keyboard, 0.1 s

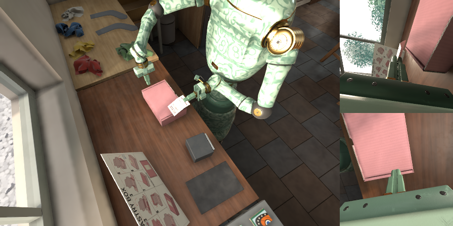R -162 809 699, 12 97 -21, -85 -1 -52, 0. L 60 802 556, -86 14 -49, 12 99 7, 0. Base. Camera 950, -3 86 51, 100 4 0

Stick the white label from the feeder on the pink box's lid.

L> a18 f1 w15 x1
